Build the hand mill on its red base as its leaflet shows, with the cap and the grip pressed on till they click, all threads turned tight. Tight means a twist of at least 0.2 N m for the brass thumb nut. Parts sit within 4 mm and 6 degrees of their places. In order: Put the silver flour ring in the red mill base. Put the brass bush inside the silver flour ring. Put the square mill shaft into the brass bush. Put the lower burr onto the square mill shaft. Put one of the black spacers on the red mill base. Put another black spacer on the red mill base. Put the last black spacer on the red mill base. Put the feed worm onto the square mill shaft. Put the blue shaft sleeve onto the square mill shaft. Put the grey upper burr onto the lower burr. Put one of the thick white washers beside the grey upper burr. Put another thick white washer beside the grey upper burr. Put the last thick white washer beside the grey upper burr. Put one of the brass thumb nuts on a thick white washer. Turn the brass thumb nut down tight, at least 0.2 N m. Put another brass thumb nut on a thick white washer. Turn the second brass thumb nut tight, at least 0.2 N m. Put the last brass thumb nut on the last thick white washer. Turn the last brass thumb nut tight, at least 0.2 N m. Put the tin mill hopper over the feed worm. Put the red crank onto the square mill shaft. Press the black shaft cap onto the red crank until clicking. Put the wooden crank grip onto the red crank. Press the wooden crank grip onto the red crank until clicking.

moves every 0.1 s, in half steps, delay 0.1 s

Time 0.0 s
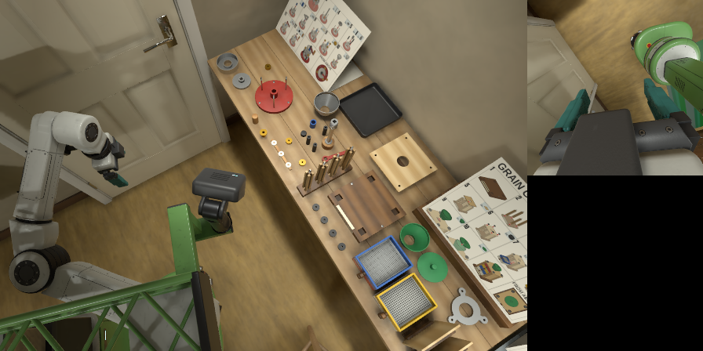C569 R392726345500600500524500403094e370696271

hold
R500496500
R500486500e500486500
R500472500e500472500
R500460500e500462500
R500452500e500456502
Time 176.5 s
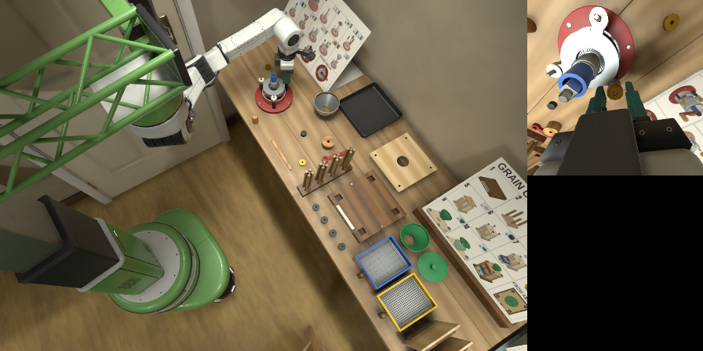C569 R516779465500600500498500600029e440727431

hold
hold
hold
hold
R500498500500546500500e496484510
R500498500500592500500
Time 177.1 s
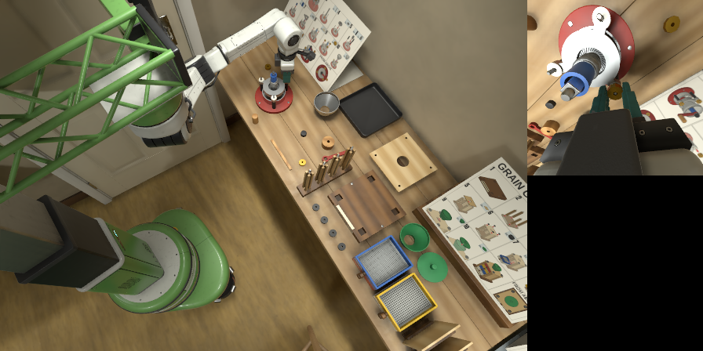C569 R516779465500600500511500599025e440726431

R500498500498610500500
R500498500498612500500e494474516
R500498500500612500500
R500500500500612500500e496472516
R500500500500612500500
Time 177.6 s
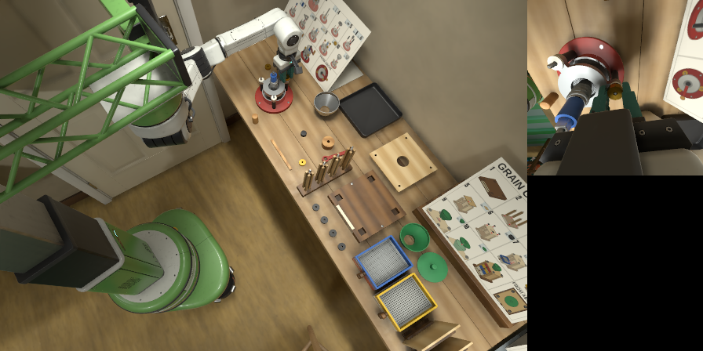C569 R516779465500600500591500542025e438719435

R500500500500612500500
R500500500500612500500e498476512
R502498500500612500500
R502498500500612500500
R502500500500612500500e500478510
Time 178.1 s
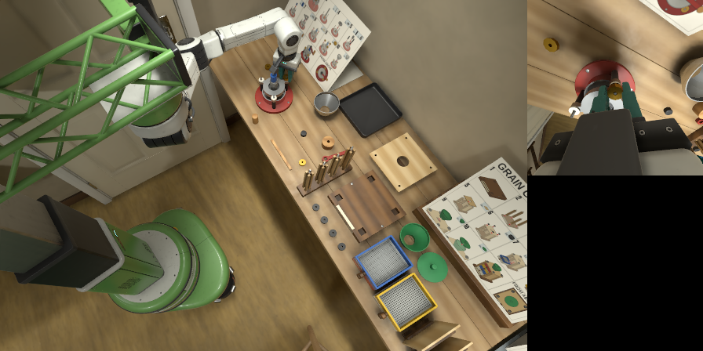C569 R516779465500600500582500443025e438713438

R502500500500612498500
R502500500500614498500
R502500500500614500500e502480508
R502500500500612500500
R502500500500612500500
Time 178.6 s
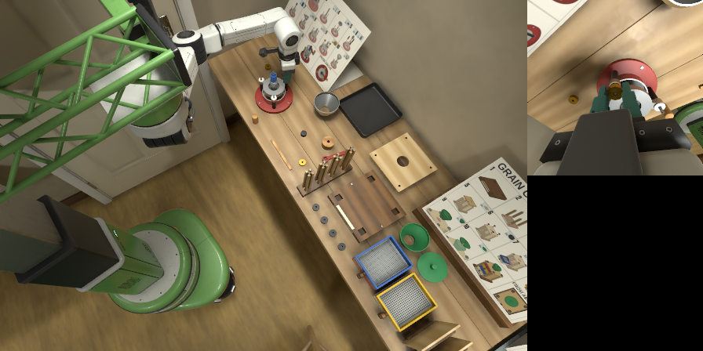C569 R516779465500600500482500402025e438708440

R502500500500612498500e500482506
R502500500500612498500
R500500500500612500500
R500500500500612500500
R500498500500612500500e502482506
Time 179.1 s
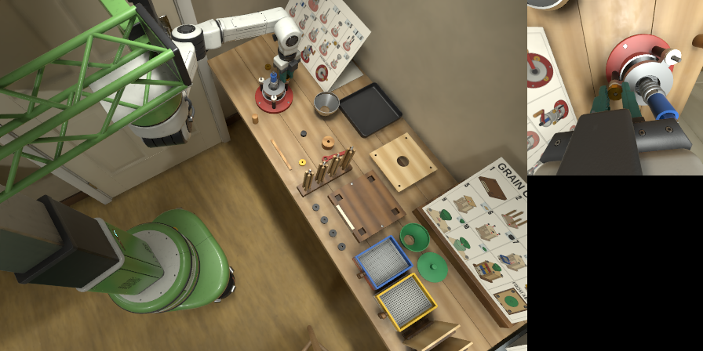C569 R516779464500600500410500455024e438705442

R500498502500612500500
R500500502500612500500
R502500502500612500500e502486504
R502500502500612500511
R502500502500612500500
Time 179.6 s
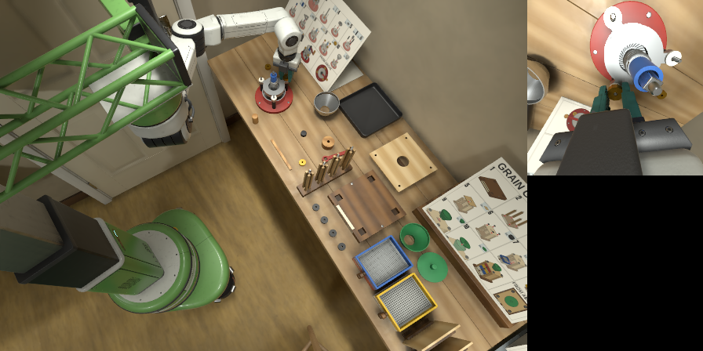C569 R516779464499600500416500554024e439701443

R502498502500598498500e500492502
R502498502500522498500
R500500500500438500500e500502500
R500500498500396500500
R500498500500388500500
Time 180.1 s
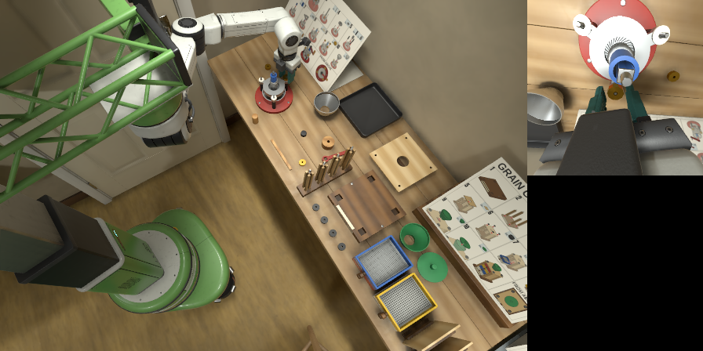C569 R516779465500600500415500552035e439701443

R500500500500388500500e498510496
R498500500500388500500
R500500500500388500500
R500500500500388500500e500514496
R500500498500388502500
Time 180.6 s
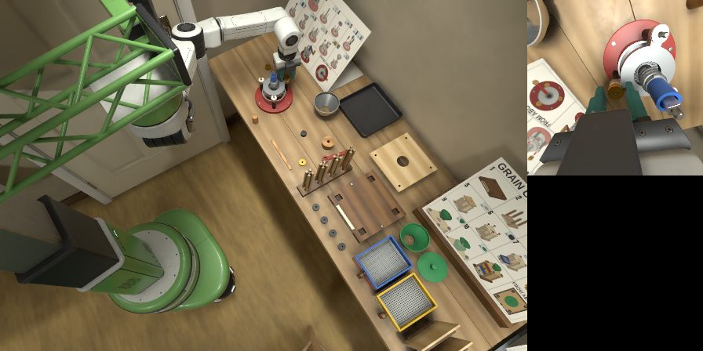C569 R516780465500600500412500453035e438704442

R500498498500388502500
R500500500500388500500e498512496
R500500500502390500500
R498500500500390500500
R500498498500388500500
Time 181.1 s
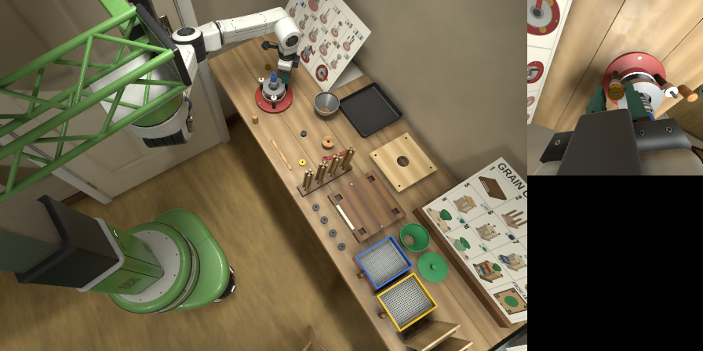C569 R516780465500600500494500400035e438709440

R500498500500388500500e500514494
R502500500500388500500
R500500500500388500500
R500500498500390500500e504516494
R500498500500390500500
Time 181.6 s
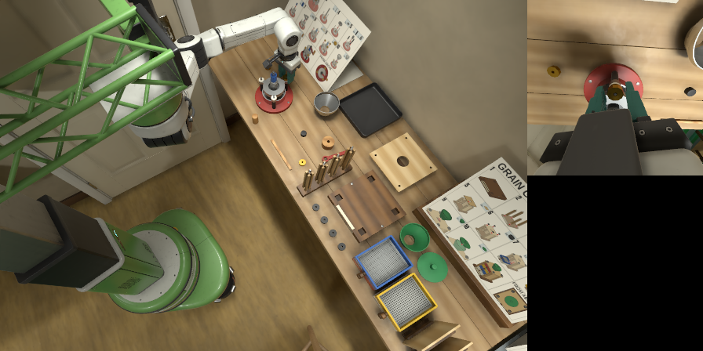C569 R516779465500600500583500444035e438713438

R500498500500388500500
R500500498500388500500e502522490
R500500498500388500500
R500500500500388500500
R500500500500390500500e504520488
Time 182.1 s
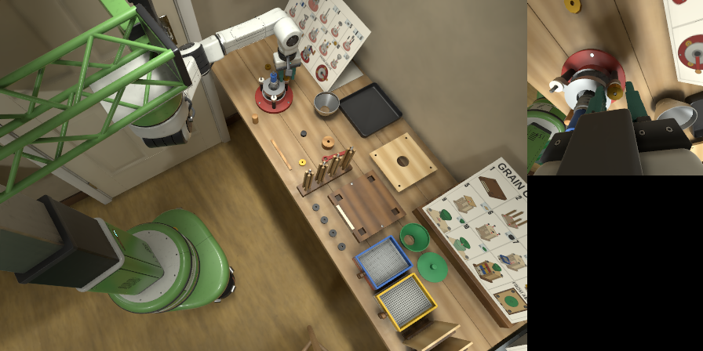C569 R516779465500600500590500543035e438719435

R500498500500390500500
R500498500500388500500
R500500500500388500500e506524486
R500500500500396500479
R500500500500432500500
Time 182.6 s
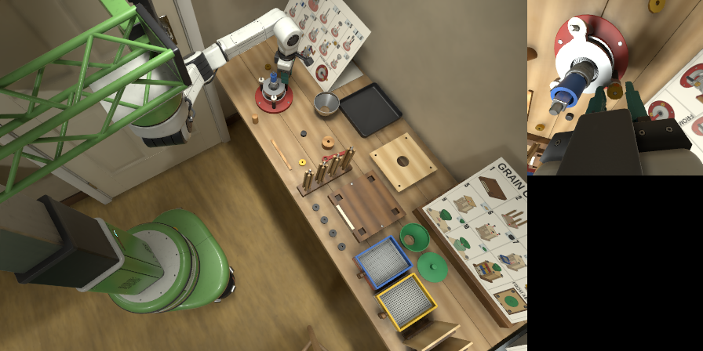C569 R516779465500600500512500599035e440725432

R500500498500472500500
hold
hold
hold
hold
R500498500500546500500e496484510
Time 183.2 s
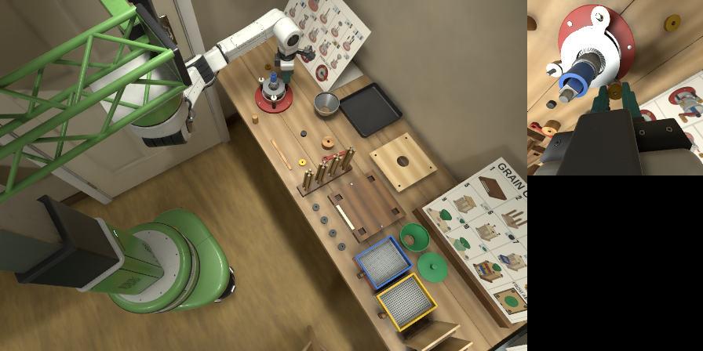C569 R516780465500600500500500600024e440726431

R500498500500592500500
R500498500500610500500
R500498500500612500500e494474516
R500498500500612500500
R500498500500612500500e496472516
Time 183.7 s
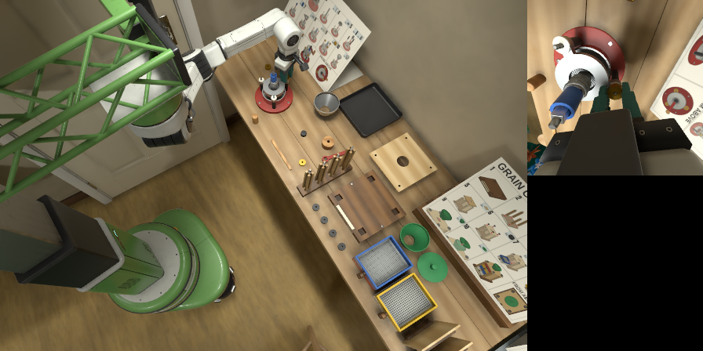C569 R516780464500600499581500559024e439720435

R500498502500612500500
R500498502500612500500
R500498502500612500500e498476512
R502498502500612500500
R502498502500612498500
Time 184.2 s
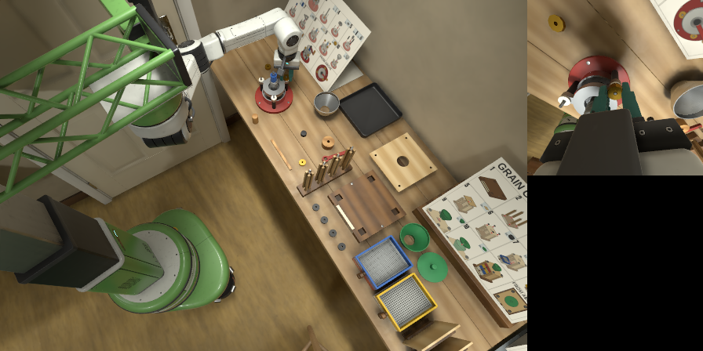C569 R516780464500600499595500470024e438714438

R502498502500612498500e498478510
R502498502500612498500
R502498500500612498500
R502498500500612498500e500480508
R502498500500612498500
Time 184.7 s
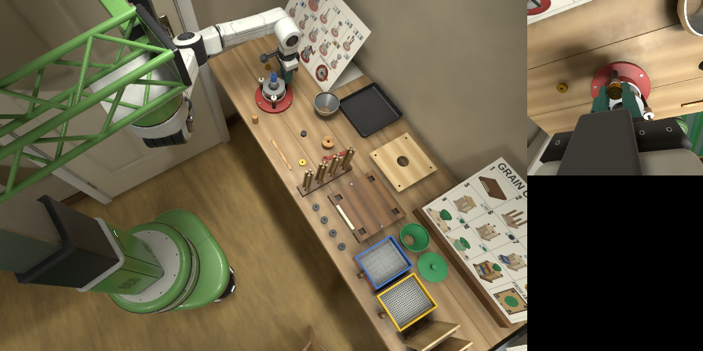C569 R516780465500600500523500403024e438709440

R502498500500612500500
R502498500500612500500e502482506
R502498500500612498500
R502498500500612498500
R502498500500612500500e502484506
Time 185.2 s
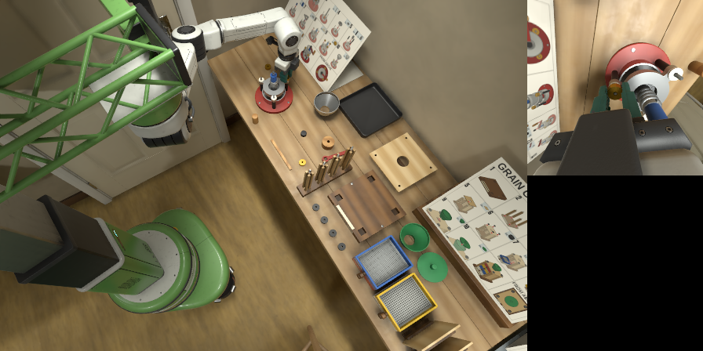C569 R516780465500600500428500431024e438705442

R502498498500612500500
R502498498500612500500
R502498498500612500500e502484504
R500498498498612500500
R500498498498612500511
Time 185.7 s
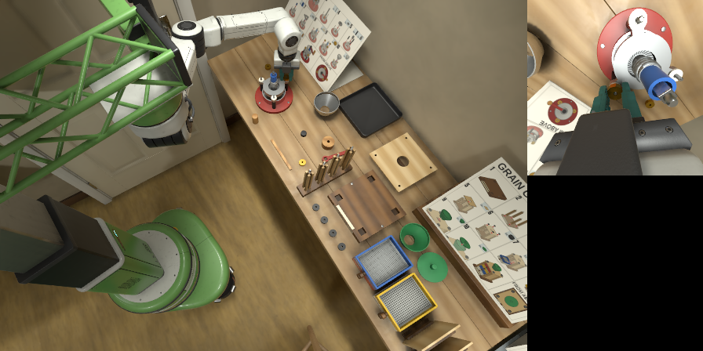C569 R516780465500600500404500526024e439701443

R500498498500612500500e502486504
R500498498500596500500
R500496498500522500500
R500496498498444500500
R498500500500404500500e500510498
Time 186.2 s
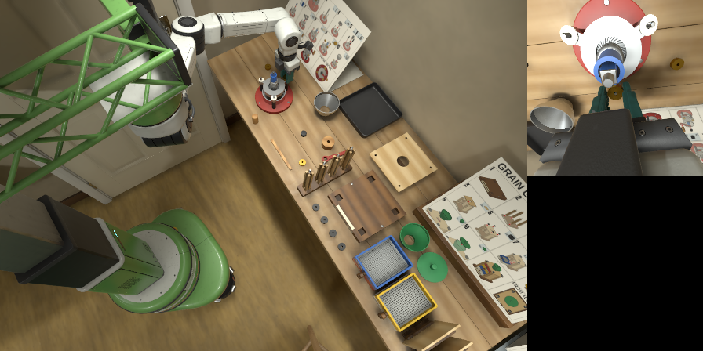C569 R516779464500600500428500570035e439700443

R498502502500396500500
R500498502500396500500e500506498
R500498500500394500500
R500500498500394500500
R500500498500396500500e500512498
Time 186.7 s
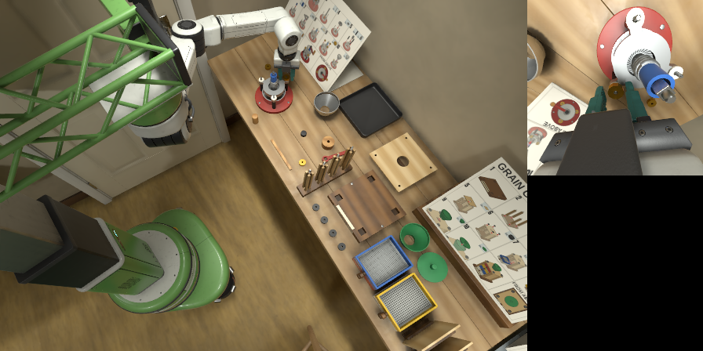C569 R516779465500600500401500490035e438703442

R500498500500396500500
R500500500500396502500
R498500500500396502500e500514494
R500500500500396500500
R500498500500396500500e498510496
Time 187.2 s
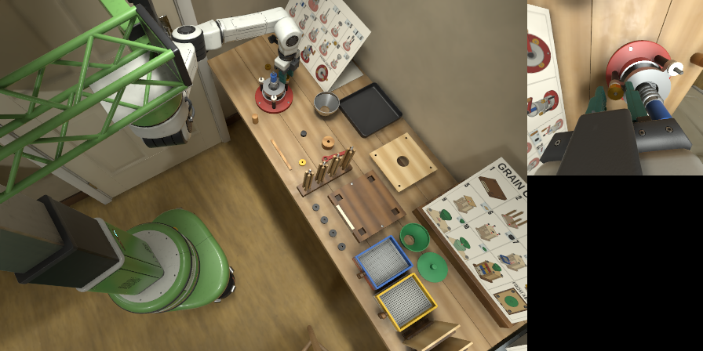C569 R516779465500600500451500413035e438707441

R500500498500396500500
R500498500502396500500
R500500500500394500500e500514494
R500500500500396500500
R500500500500396500500
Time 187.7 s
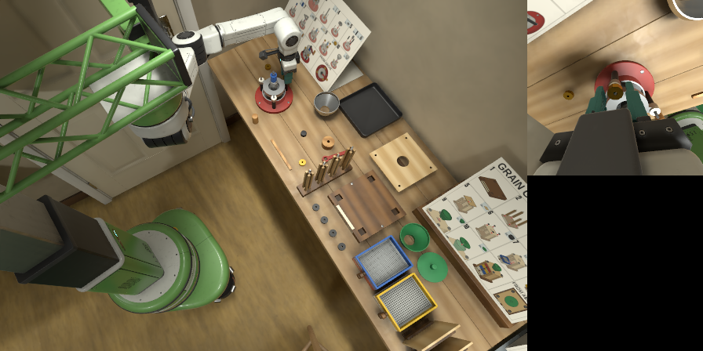C569 R516779465500600500545500411035e438711439

R500500498500396500500e502518492
R500498498500396500500
R500498500500396500500
R500500500500396500500e502518492
R500500500500396500500
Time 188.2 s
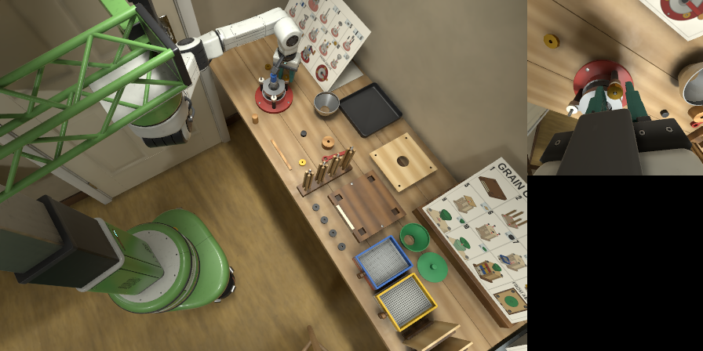C569 R516779465500600500599500486035e438716437

R500500498500396500500
R500500498500396500500e504520490
R500500500500402500479
R500498502500436500500
R500500500500474500500
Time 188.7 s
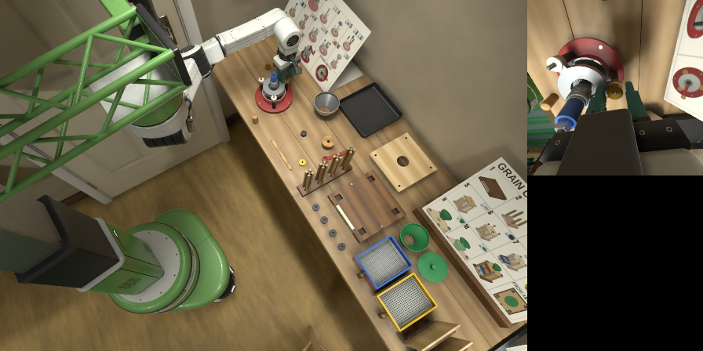C569 R516780465500600500572500569035e439721434

R500498500
hold
R500498500500500500500
hold
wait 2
R500498500500542500500e498486508
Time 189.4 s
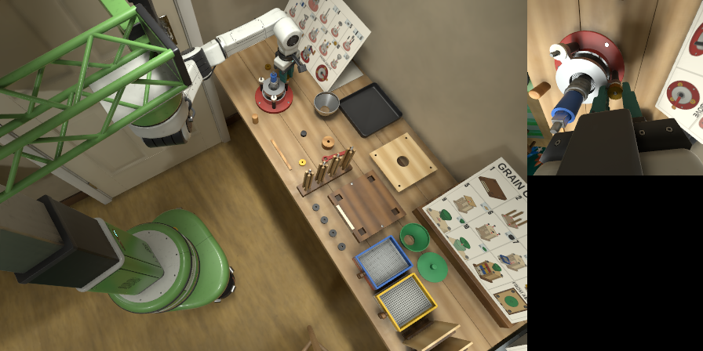C569 R516780465500600500568500573025e439721434

R500498500500586500500
R500498500500604500500
R500498500500606500500e498476512
R500498500500606500500
R500498502500604500500
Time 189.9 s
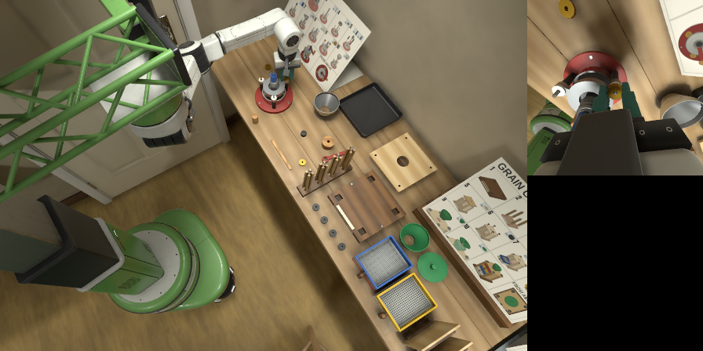C569 R516780464500600500599500484024e438716437

R502498502500604500500e500476512
R502498500500604500500
R502498500500606500500
R502498500500606500500
R502498500500606500500e500478508
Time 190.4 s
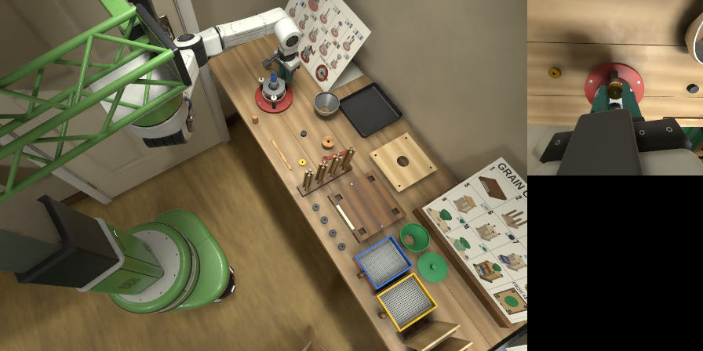C569 R516780465500600500543500410024e438711439

R502498500500604500500
R502498500500604500500
R502498500500606500500e502482508
R502498500498606500500
R502498500498606500500
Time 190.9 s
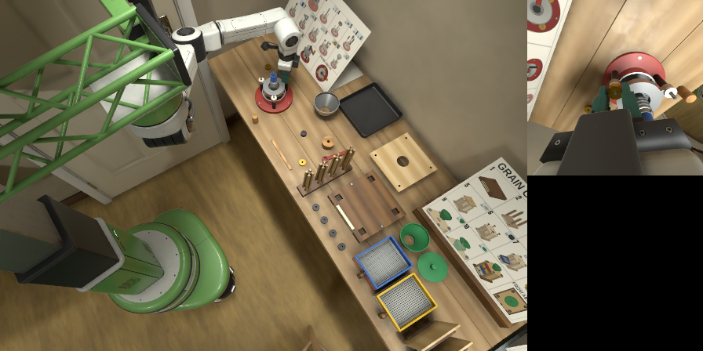C569 R516780465500600500458500409024e438706441

R502498500500606500500e504482506
R502498500500600500500
R502498498500578500500
R500500500500496500500
hold
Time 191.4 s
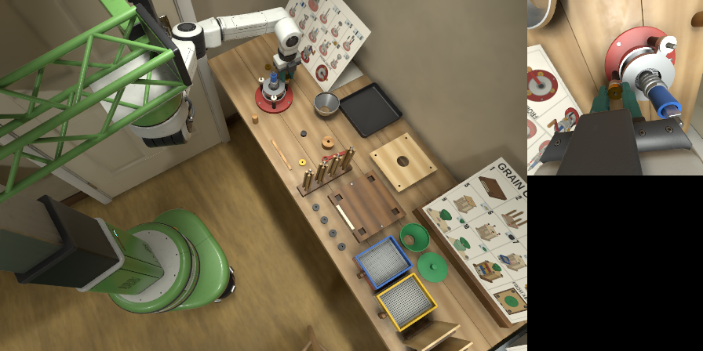C569 R516780465499600500414500450025e438704442

hold
hold
hold
R500500500500498500515
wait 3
R500500500500498500500
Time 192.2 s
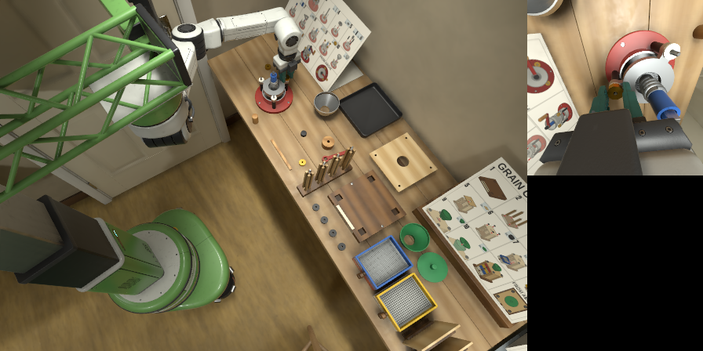C569 R516780465499600500417500444035e438705442

hold
hold
hold
R496476504500496500500
R492456510500486500500e490474508
R484462524500454500500e488480506
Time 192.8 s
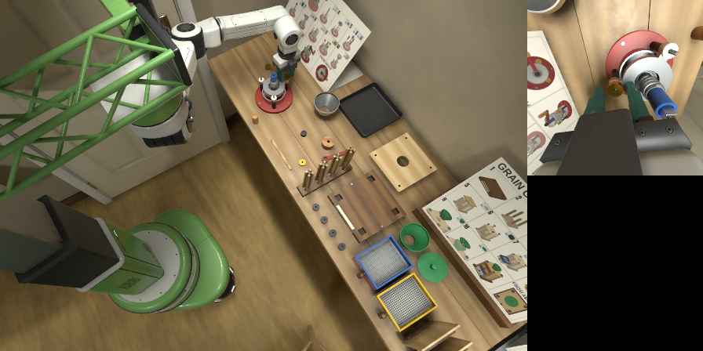C569 R515775466500600500420500440039e437702443

R478484536500418500500e490494502
R472496544500400500500
R468498548500396500500
R468500550500394500500
R468500550502394500500e490504498
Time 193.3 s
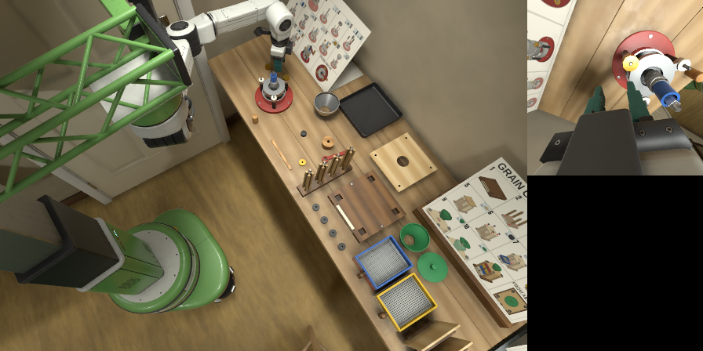C569 R507773479500600499504499400039e434703442

R470502548502394500500e494500500
R470502546500394500500e498502500
R474508542500394500500e502508498
R476516538500398500500e504512496
R478526534502414500500e508514496
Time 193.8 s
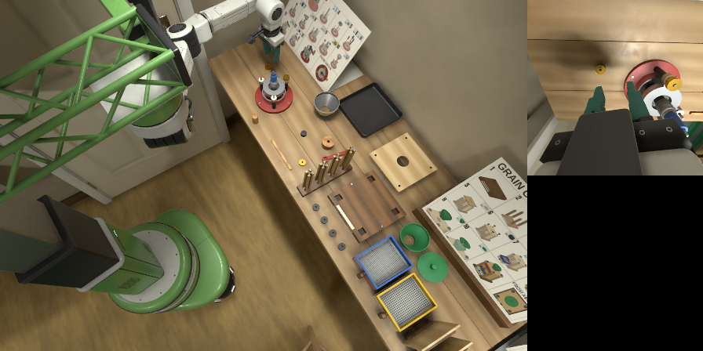C569 R500775489500600499579500439039e434705442

R478538532502434500500
R484560524500462500500
R490576516
R494572508
R498554504
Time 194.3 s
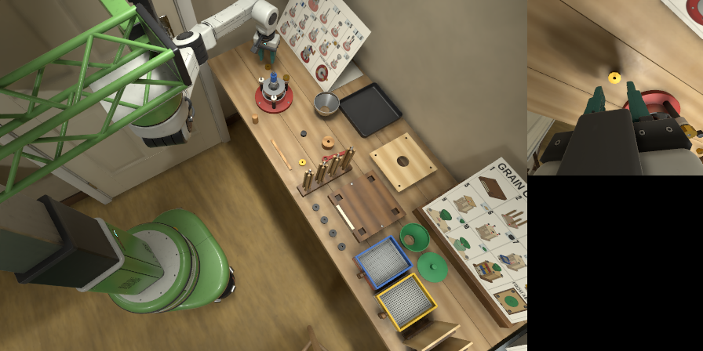C569 R496791495500600499594500467039e440711439

R500528500
hold
R498500500
hold
R500502500
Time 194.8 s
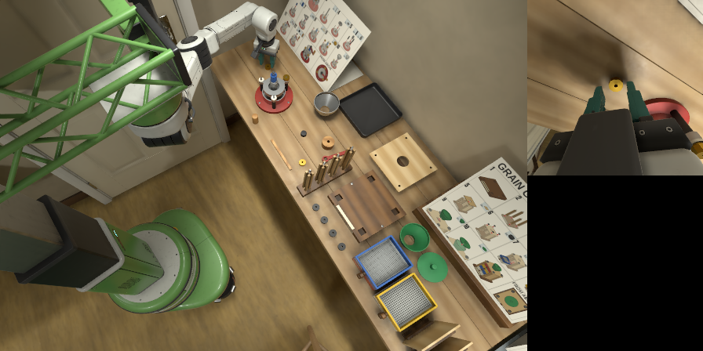C569 R496795495500600500594500467039e441713438

R502512500
R502522500502502500500
R502526500
R500522500500502500500
R500512500
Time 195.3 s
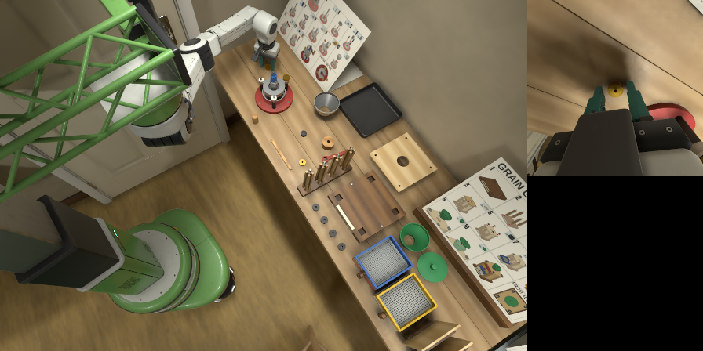C569 R496800495500600500594500466039e444715437

R500504500
hold
R500500500500500500461
hold
hold
hold
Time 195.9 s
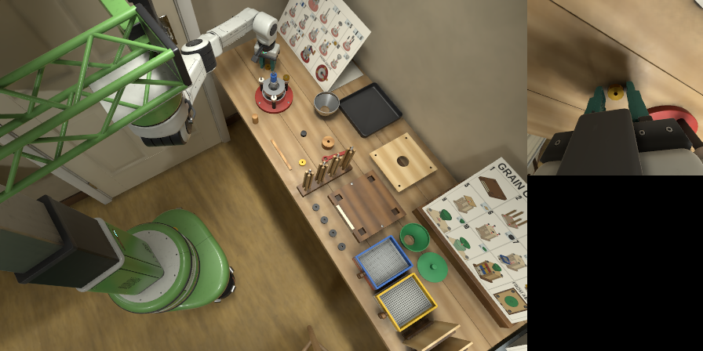C569 R497801495500600500594500466025e444715437

hold
hold
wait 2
R500476498
R500450498e474476512
R500428500
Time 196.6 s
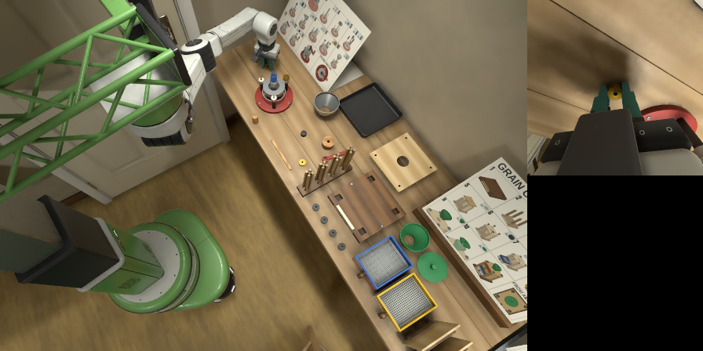C569 R497797495500600500594500466024e441713438

R500418500
R498414492
R496418484500496500500
R496434474500478500500
R494452466498454500500e464486502
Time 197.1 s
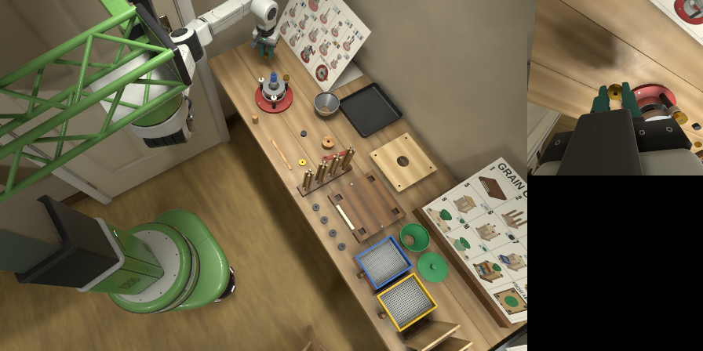C569 R496776493500600501595500468024e431706441

R492468460498428500500e466496498
R490478456500408500500e466506494
R492488450500400500500
R490494446498400500500
R488498440498400500500
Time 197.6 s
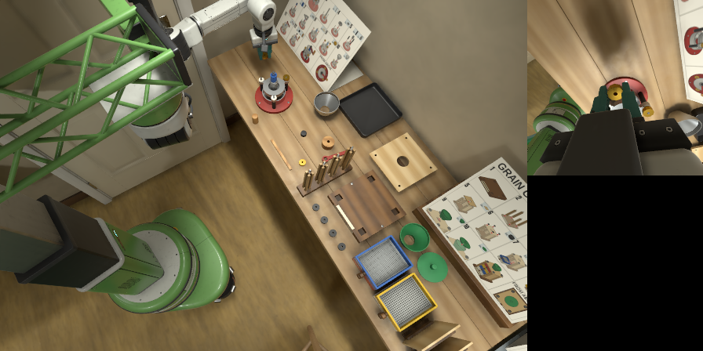C569 R494770481500600501591500542024e422709438

R488498440500398500500e470536478
R490500442500400500500e474534478
R490504448500408500500e480536476
R492516462500436500500
R496524478500466500500
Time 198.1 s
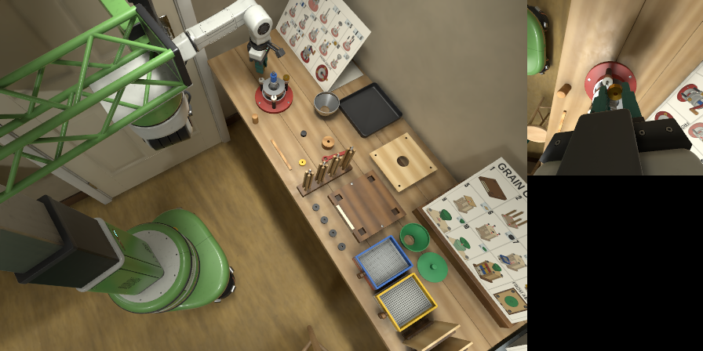C569 R491771466500600501523499597024e416719432

R498520490
R500506496498498500500
hold
R500498500500500500500
R500500500
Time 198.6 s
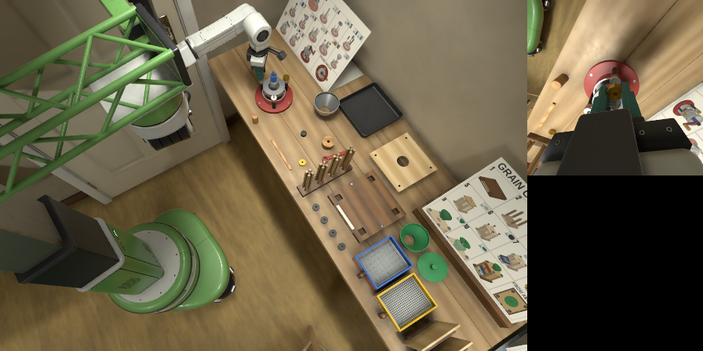C569 R491774465500600500518500598024e416721431

R500504500
R500506500
R500508500
R500508500
R500510500
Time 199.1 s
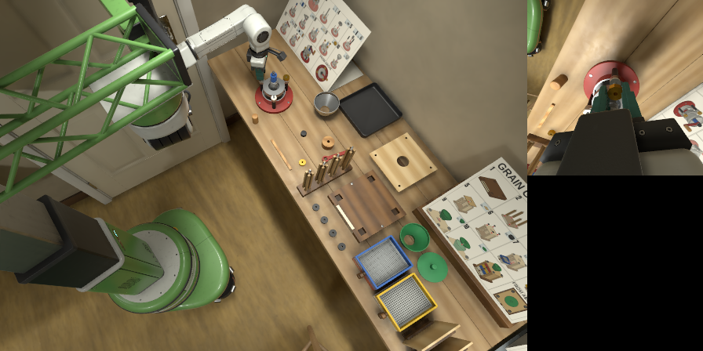C569 R491775465500600500518500598024e416722430

R500510500
hold
hold
hold
R500506500
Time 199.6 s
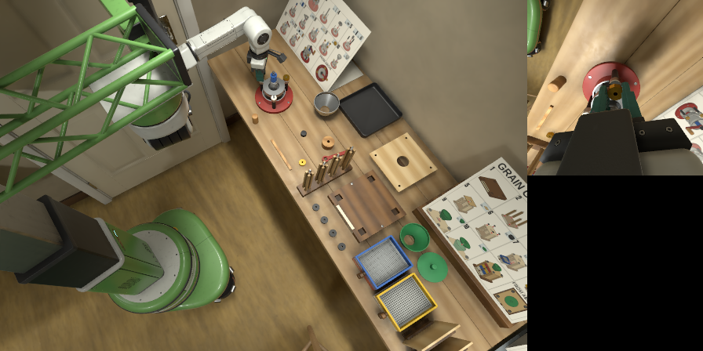C569 R491777465500600500518500598024e416722430

R500514500
R500512500
hold
hold
R502500502502544500500e496484510
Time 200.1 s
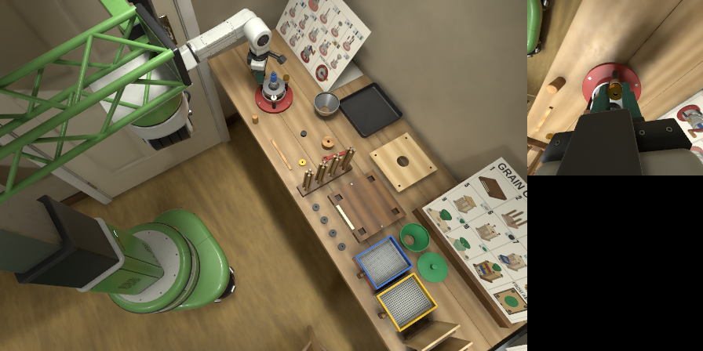C569 R491779465500600500518500598024e416723429

R502500502502588500500
R502500502500606500500e492468516
R502500502500608500500
R502500502500610498500e494468514
R502500500500610498500
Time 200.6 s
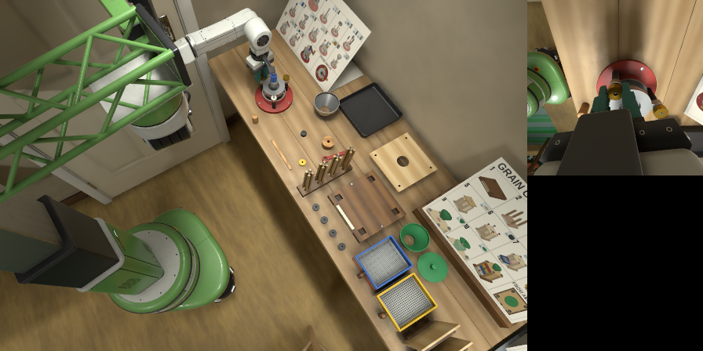C569 R491779465500600500588500547024e414716433

R500500500500610500500
R500500500500610500500e498472514
R500500500500608500500
R500500500500608500500e500472512
R500500500500608500500
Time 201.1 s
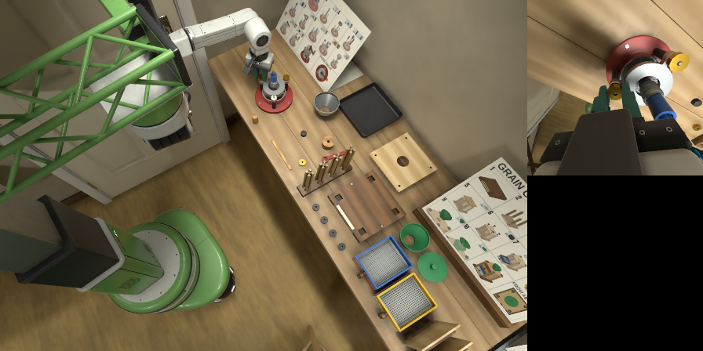C569 R491779465500600500587500451024e414709436

R500500500500608500500
R500500500500608500500e502476510
R500500500500608500500
R500500500500608500500
R500500500500608500500e504480508
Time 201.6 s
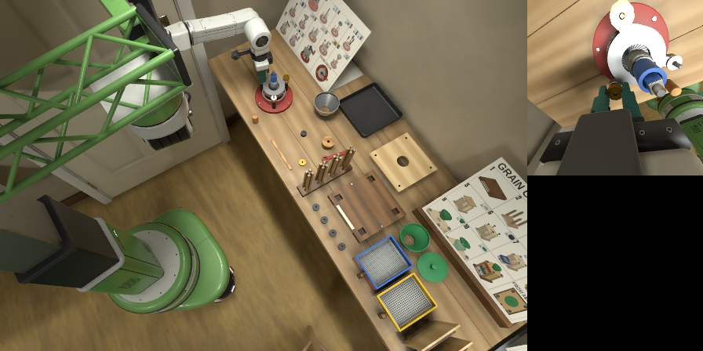C569 R491779465500600500506500400024e414703439

R500500500500608500500
R500500500500608500500
R500500500500608500500e504482506
R500500500500608500500
R500500500500608500500
